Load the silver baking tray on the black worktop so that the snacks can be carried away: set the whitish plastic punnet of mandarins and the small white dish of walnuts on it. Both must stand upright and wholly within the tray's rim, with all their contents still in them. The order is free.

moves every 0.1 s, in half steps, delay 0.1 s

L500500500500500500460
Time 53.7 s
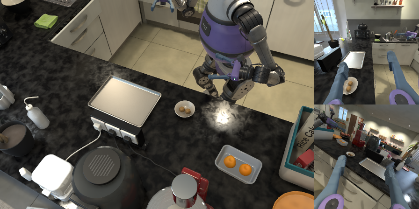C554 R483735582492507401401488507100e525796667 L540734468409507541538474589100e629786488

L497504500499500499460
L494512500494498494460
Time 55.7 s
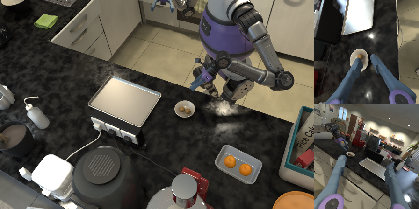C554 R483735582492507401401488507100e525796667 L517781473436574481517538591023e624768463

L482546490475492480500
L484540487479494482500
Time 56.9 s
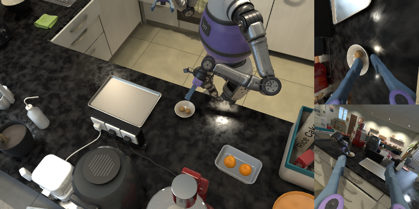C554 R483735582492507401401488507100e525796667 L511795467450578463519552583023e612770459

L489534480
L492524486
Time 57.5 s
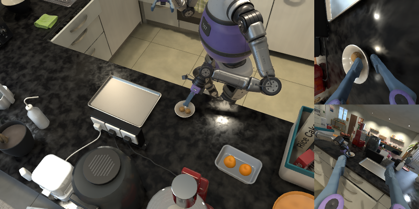C554 R483735582492507401401488507100e525796667 L509802463449578463520552583023e613771460

hold
L500500500
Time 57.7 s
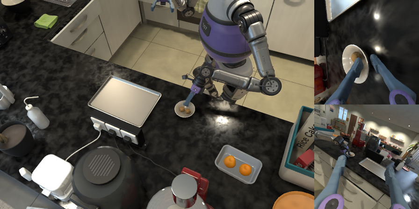C554 R483735582492507401401488507100e525796667 L509802463449578463520552583005e613770460

hold
hold
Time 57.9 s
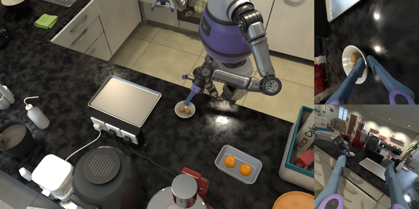C554 R483735582492507401401488507100e525796667 L509802463449578463520552583005e613770460

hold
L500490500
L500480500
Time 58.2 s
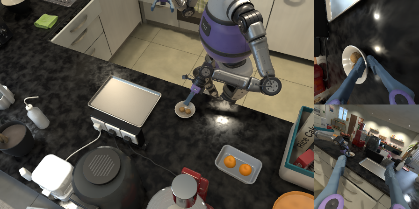C554 R483735582492507401401488507100e525796667 L509802463449578463520552583005e613770460

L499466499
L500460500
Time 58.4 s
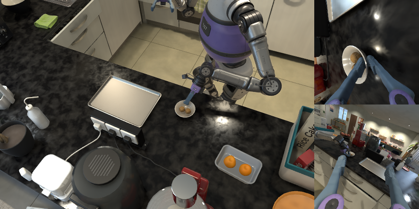C554 R483735582492507401401488507100e525796667 L509800463450578463520552583005e612770460

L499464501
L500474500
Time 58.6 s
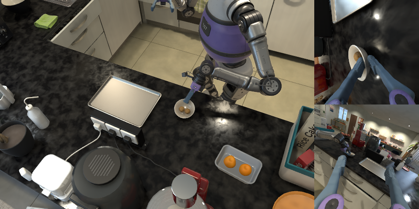C554 R483735582492507401401488507100e525796667 L509796463449578463520552583008e611769458

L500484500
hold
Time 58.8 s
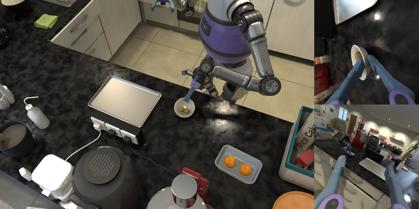C554 R483735582492507401401488507100e525796667 L509793463450578463520552583009e611768458

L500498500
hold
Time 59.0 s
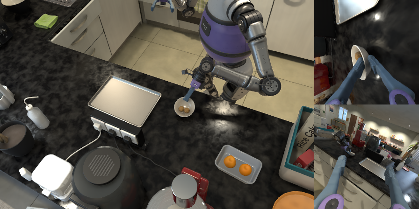C554 R483735582492507401401488507100e525796667 L509792463450578463520552583009e610768457

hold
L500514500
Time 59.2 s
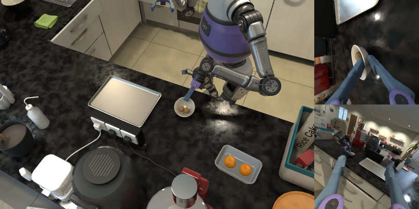C554 R483735582492507401401488507100e525796667 L509792463450578463520552583009e610768457

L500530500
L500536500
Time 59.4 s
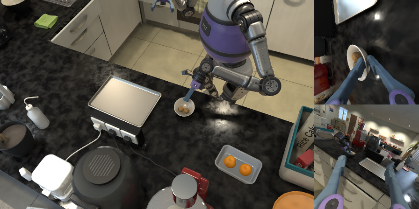C554 R483735582492507401401488507100e525796667 L509795463450578463520552583006e611768458

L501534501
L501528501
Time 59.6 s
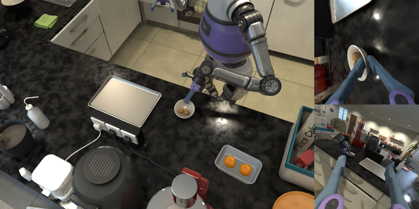C554 R483735582492507401401488507100e525796667 L509799463450578463520552583005e612769459

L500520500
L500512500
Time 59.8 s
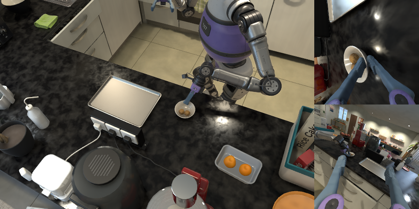C554 R483735583492507401401488507100e525796667 L509801463449578463519553583005e613770460

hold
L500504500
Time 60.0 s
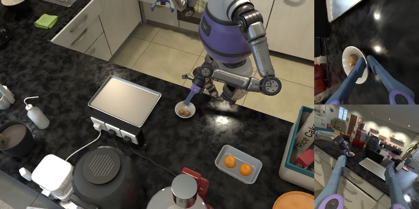C554 R483735582492507401401488507100e525796667 L509802463449578463520553583004e613770460

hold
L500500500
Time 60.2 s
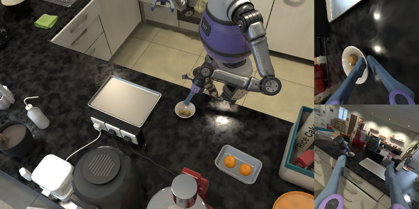C554 R483735583492507401401488507100e525796667 L509802463449578463520553583004e613770460

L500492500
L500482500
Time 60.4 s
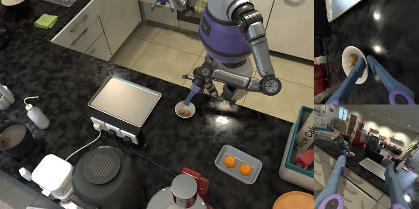C554 R483735582492507401401488507100e525796667 L509802463450578463520552583004e613770460

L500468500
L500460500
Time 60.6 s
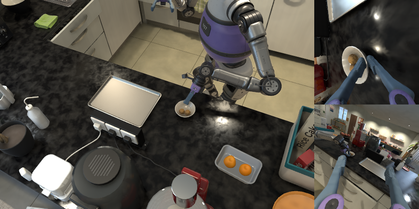C554 R483735582492507401401488507100e525796667 L509800463450578463520552583004e612770460

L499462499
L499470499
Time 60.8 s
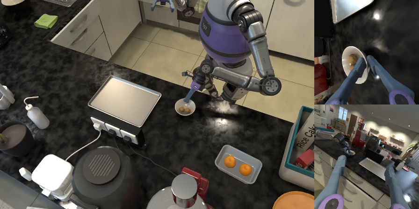C554 R483735582492507401401488507100e525796667 L509795463450578463520552583004e611768458

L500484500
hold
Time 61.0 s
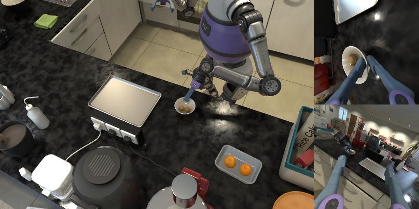C554 R483735582492507401401488507100e525796667 L509792463450578463520552583004e610767457

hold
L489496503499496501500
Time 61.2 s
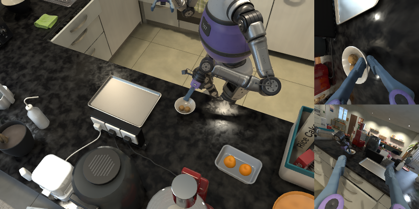C554 R483735582492507401401488507100e525796667 L509792463450578463520552583004e610767457

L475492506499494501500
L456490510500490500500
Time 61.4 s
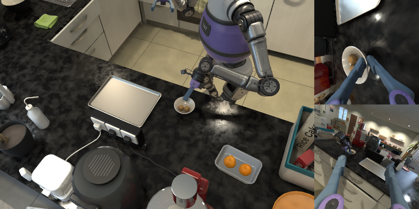C554 R483735582492507401401488507100e525796667 L507792463450578462518552583004e609768458

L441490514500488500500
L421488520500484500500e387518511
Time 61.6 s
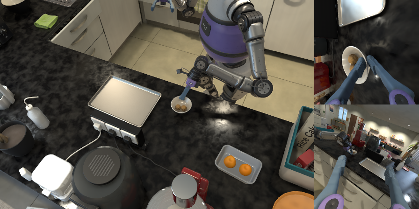C554 R483735582492507401401488507100e525796667 L500791465452578459513552584004e597774460

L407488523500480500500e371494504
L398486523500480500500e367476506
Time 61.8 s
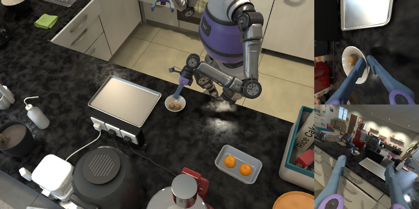C554 R483735582492507401401488507100e525796667 L489790467456578456507552585004e582774461

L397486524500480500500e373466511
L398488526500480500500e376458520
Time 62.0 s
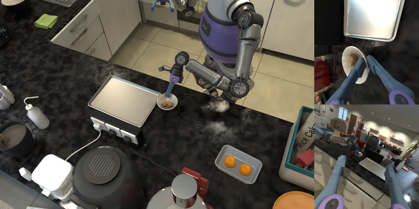C554 R483735582492507401401488507100e525796667 L481789469459578453502552585004e575772461

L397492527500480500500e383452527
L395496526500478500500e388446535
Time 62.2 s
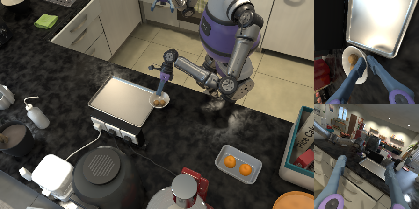C554 R483735582492507401401488507100e525796667 L469788472464579450495552585004e561768463

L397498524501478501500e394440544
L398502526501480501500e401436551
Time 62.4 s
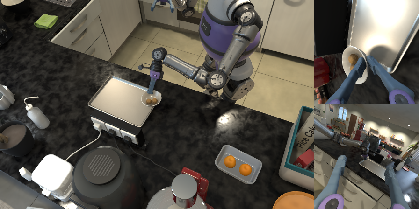C554 R483735582492507401401488507100e525796667 L455787475470579446486552584004e542758470

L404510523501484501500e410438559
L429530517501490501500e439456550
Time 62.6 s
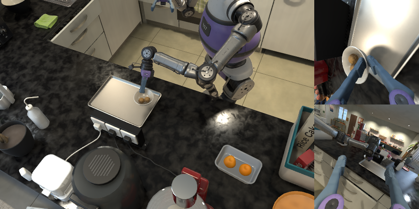C554 R483735582492507401401488507100e525796667 L447788477473579444482553583004e537755473

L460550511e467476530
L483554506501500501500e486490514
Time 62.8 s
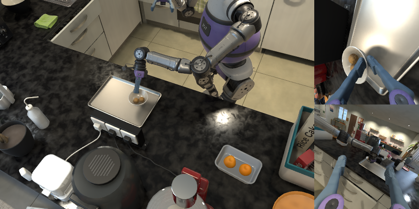C554 R483735583492507401401488507100e525796667 L440792479475579443479553582004e529749480

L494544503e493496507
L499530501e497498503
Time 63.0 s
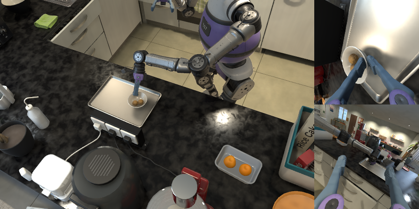C554 R483735582492507401401488507100e525796667 L438798479475579444478552583004e527748482

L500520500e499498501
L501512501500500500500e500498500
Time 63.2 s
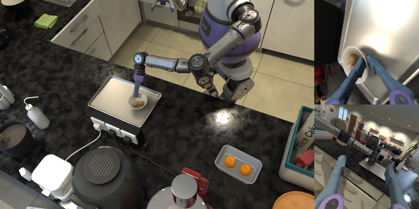C554 R483735582492507401401488507100e525796667 L438800479475579444478552583004e527747482

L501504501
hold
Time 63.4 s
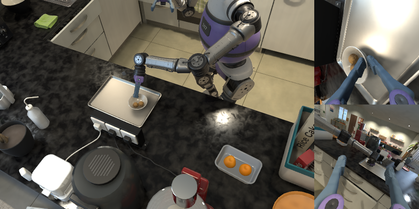C554 R483735582492507401401488507100e525796667 L438801479475579444478552582004e527747482

hold
L500502500500500500516
hold
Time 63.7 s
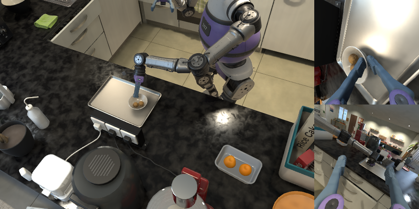C554 R483735582492507401401488507100e525796667 L439801479475579444479552583004e527747482

hold
hold
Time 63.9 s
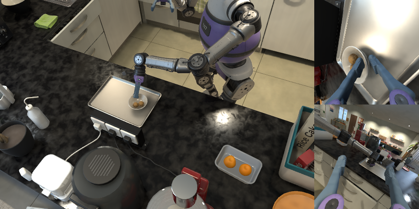C554 R483735582492507401401488507100e525796667 L439801479475579444479552583022e527747482

hold
hold
L501488507
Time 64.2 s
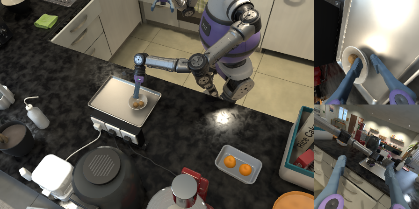C554 R483735582492507401401488507100e525796667 L438801479475579444478552583022e527747482

L501472516
L501452530
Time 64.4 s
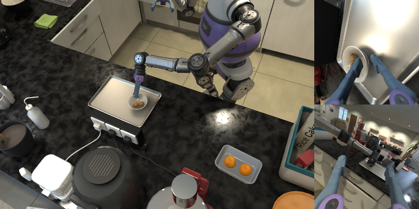C554 R483735582492507401401488507100e525796667 L439798481474579444479552583022e526746482

L506440537500498500500
L527430521499490504500e501460479
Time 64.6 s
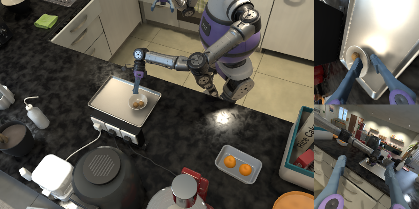C554 R483735582492507401401488507100e525796667 L439792485474579444478552582022e525744482

L552434499499482507500e513448456
L566456470497476511500e528456443
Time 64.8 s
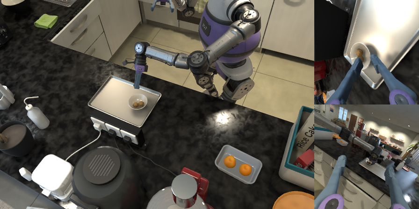C554 R483735583492507401401488507100e525796667 L443786486475578442473552581022e526741480

L572480450497470514500e540468441
L573492441497466514500e544478445
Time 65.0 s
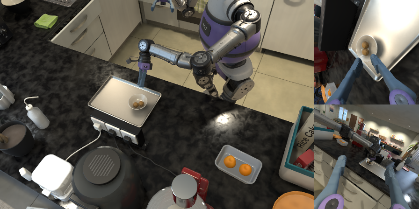C554 R483735583492507401401488507100e524796667 L452781480478575438460551576022e531734470

L572496439497466514500e545478449
L572498439497466514500e548480452
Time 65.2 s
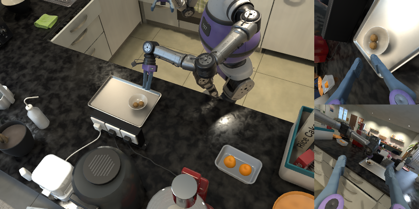C554 R483735582492507401401488507100e525796667 L458781476480574435451549572022e534733467

L571498441497466514500e547478456
L569498442496468516500e544482462
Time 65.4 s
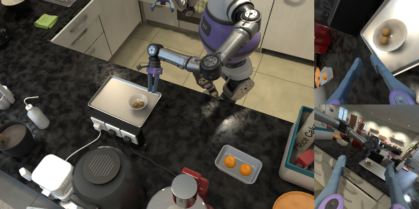C554 R483735582492507401401488507100e525796667 L468781467485572432436546562022e541730460

L571496441496468516500e548490463
L571496441497466514500e548482466
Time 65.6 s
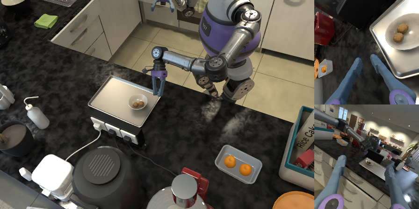C554 R483735582492507401401488507100e525796667 L476780461489570429427543553022e547728455

L569496442497466514500e548480469
L569496445497468514500
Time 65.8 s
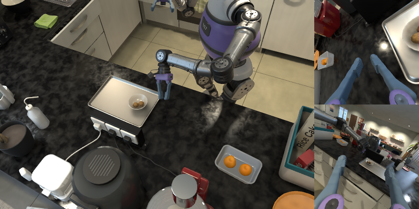C554 R483735582492507401401488507100e525796667 L482780456493569428420540545022e550727453

L571498443496468516500
L572498442496468516500
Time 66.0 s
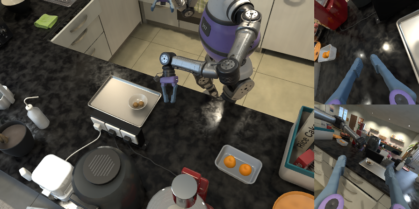C554 R483735582492507401401488507100e524796667 L492780448499567426411534531022e559726448

L571498443497468514500
L568498443497466514500
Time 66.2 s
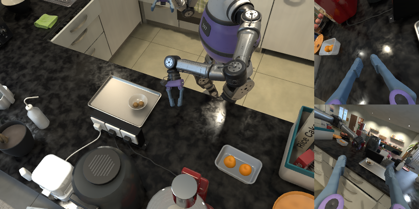C554 R483735582492507401401488507100e524796667 L498779443503567426407530523022e563726447

L568498443496466516500
L571498443496468516500
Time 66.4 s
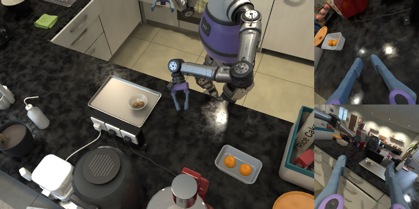C554 R483735582492507401401488507100e524796667 L507779435510566426403523507022e573727444

L572500445497468514500
L571500443497468514500
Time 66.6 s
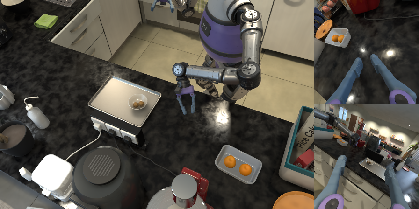C554 R483735582492507401401488507100e524796667 L513779430514566426402518498022e577727443

L568500443496468516500
L569498445496468516500
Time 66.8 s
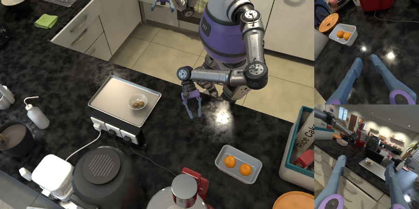C554 R483735582492507401401488507100e524796667 L523779423520566428402511482022e587726441

L569500445496468516500
L569500445496468516500
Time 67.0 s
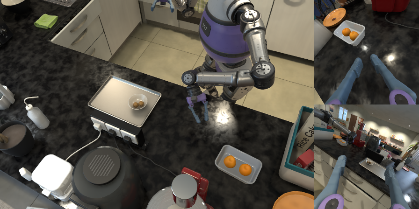C554 R483735582492507401401488507100e524796667 L529779418524566429404506473022e591726441

L571500443497468514500
L569500445497468514500
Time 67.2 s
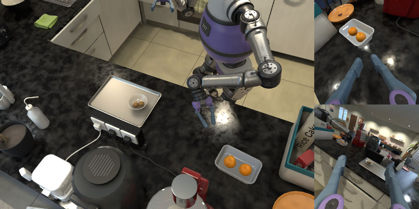C554 R483735582492507401401488507100e524796667 L539779410530567432409499459022e600725441

L569502445496468516500
L569502445496468516500
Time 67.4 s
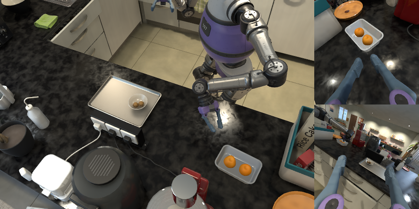C554 R483735582492507401401488507100e524796667 L545779405533568435414494450022e603724442

L569502445496468516500
L569506445496468516500
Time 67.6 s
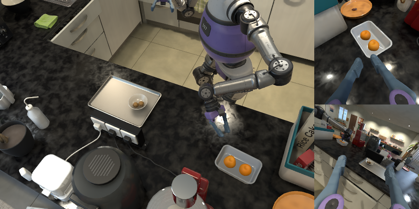C554 R483735582492507401401488507100e524796667 L552779399537569438421488440022e608723442

L566512445497468514500
L558518450497472514500
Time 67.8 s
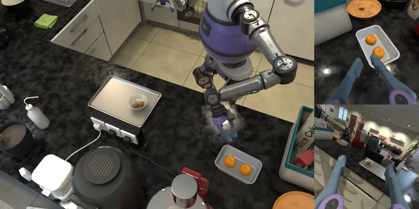C554 R483735582492507401401488507100e524796667 L560780393541571442430483431022e613723443

L545524458496476513500
L531526469497480508500
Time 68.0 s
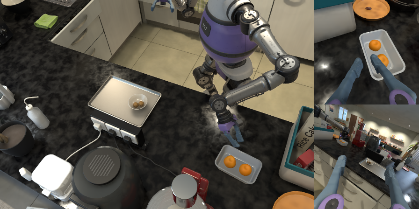C554 R483735582492507401401488507100e524796667 L566782388543572445439479424022e615722444

L516524482499488507500
L504514493
